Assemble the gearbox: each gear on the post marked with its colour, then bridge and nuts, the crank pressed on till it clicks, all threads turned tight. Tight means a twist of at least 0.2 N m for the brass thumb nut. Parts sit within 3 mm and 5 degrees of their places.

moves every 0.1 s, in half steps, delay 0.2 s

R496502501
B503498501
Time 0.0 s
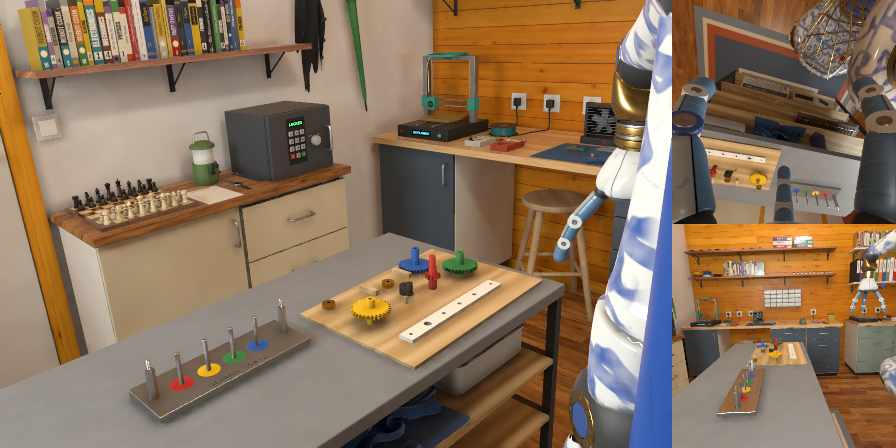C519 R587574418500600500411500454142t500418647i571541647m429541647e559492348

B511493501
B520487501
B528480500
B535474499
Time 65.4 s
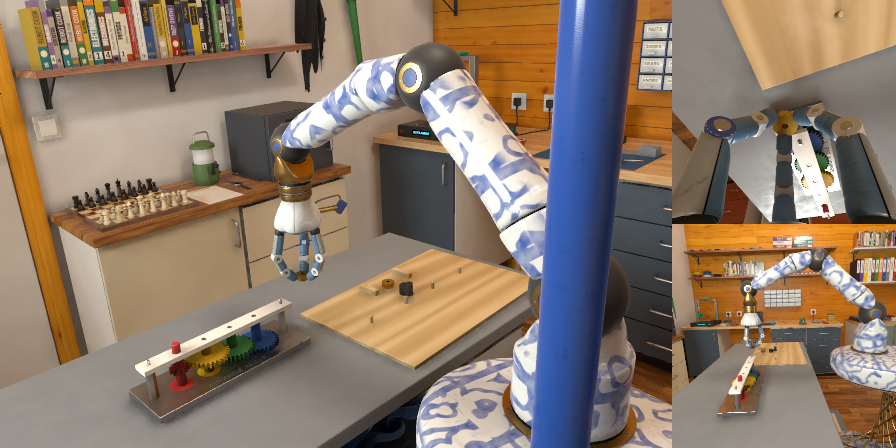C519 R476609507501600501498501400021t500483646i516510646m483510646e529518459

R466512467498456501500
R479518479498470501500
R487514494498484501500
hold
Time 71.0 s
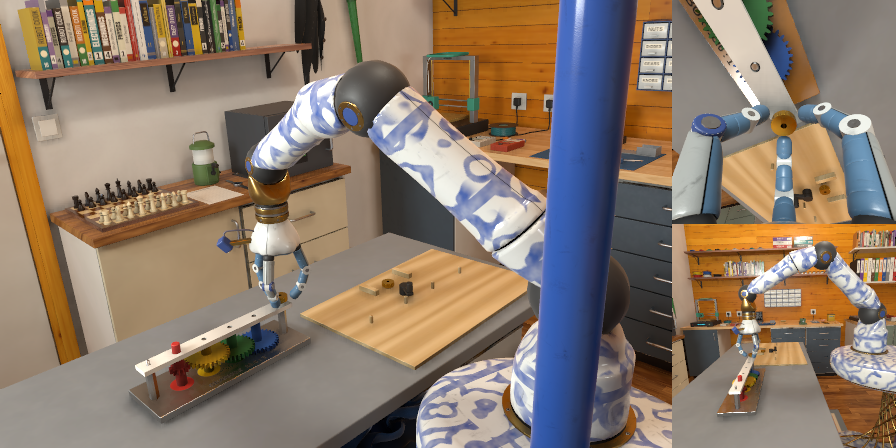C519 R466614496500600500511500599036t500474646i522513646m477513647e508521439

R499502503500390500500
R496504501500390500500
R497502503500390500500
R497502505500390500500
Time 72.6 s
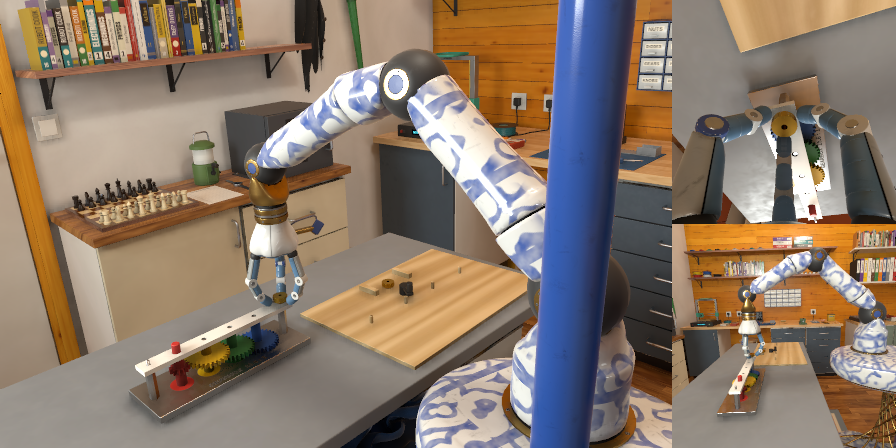C519 R466615497500600500509500400029t500478646i519511646m481511647e523520456

R497504503500436500500t500501500m501500500
R497504503500478500500t500503498i494496498m506498497
Rt500507496i489493495m510495494
Ri491494496
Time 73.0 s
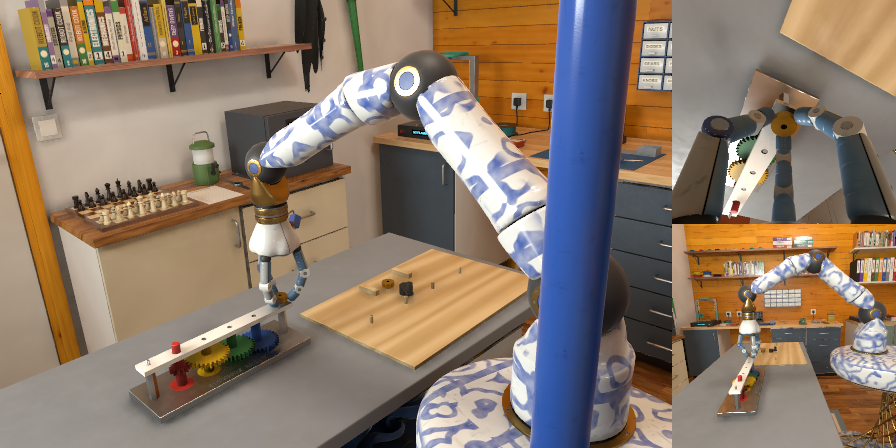C519 R466615497500600500564500423025t500480647i517511647m482510647e527521460

R497502503500508500500m509496496
R497502503500546500500i492494496e502470466
R497502503500588500500
R497502503500606500500i490494495m509494495
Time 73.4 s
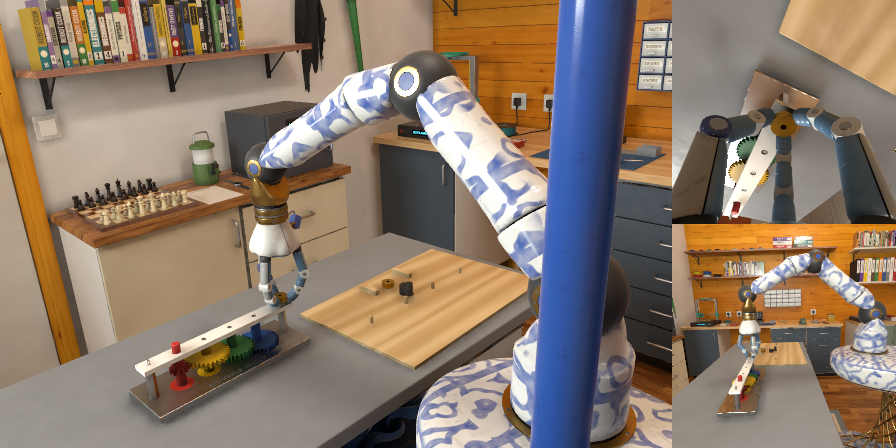C519 R466615497500600500558500419022t500481646i516510646m483510646e526521460

R497502503498610501500t500508497i488495494m509493495
R497502503498612501500t500509496i486495493m510492494
R497502503499610498500i486495494
R497502505499610498500i487495494m510492495
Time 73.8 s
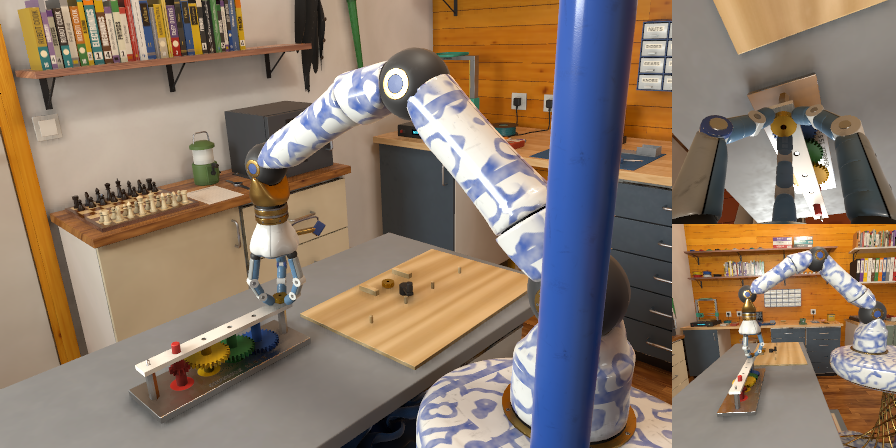C519 R466615496500600500483500401022t500481646i517508646m484510646e523520456

R497502505500610500500
R497502503500610500500
R497502503497610499500
R497502503497610499500
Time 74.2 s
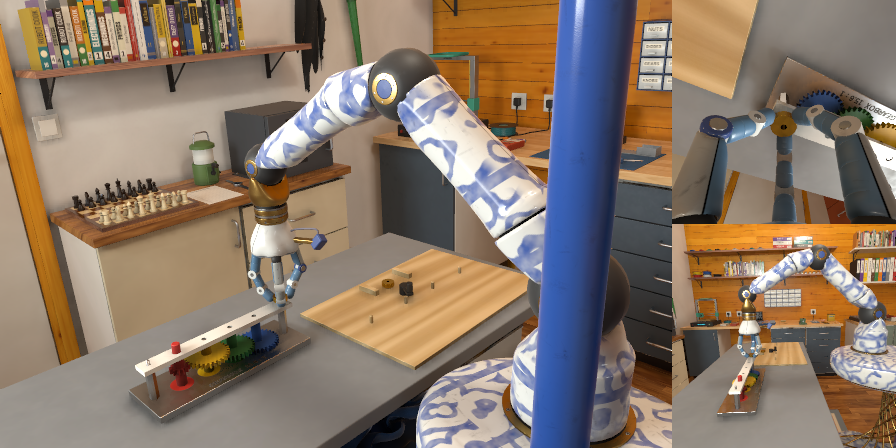C519 R466615496500600500416500446022t500481646i516509646m484510646e519519452

R497502505500610500500e492478456
R499502504500610500500
R497502503500612500500
R497502505500610500500
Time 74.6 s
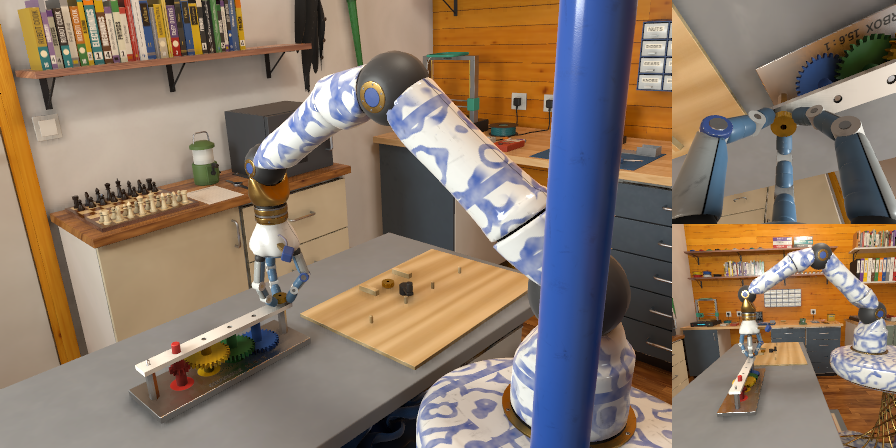C519 R466615497500600500404500527022t500481646i516508646m484510646e515520447

R497502503498610501500
R497502503498612501500
R499502504499610498500
R499502503499610498500i487496494m510492494
